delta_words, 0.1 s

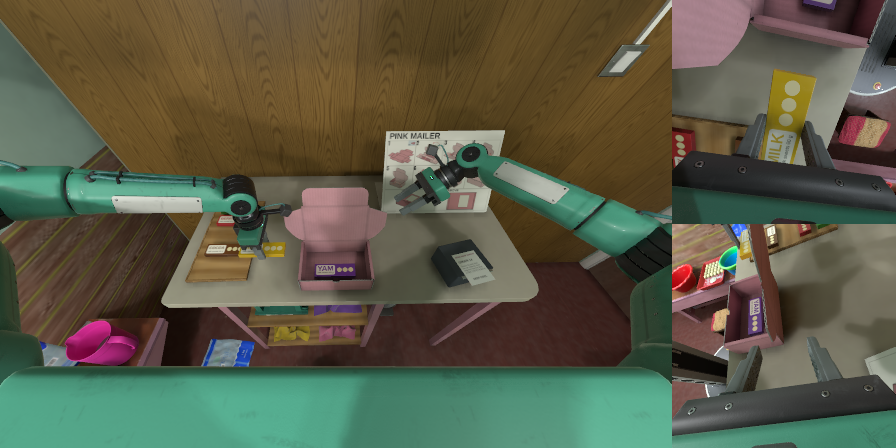R 196 475 474, -77 63 -12, -3 16 99, 56. L -212 546 365, 0 100 0, 2 0 -100, 43. Base. Head 0 50. Camera 1510, 0 77 64, 100 0 0

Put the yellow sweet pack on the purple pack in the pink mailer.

R right 0 tipaway 0 L right 56 up 1 near 5 tipaway 0 close 2 B500500500
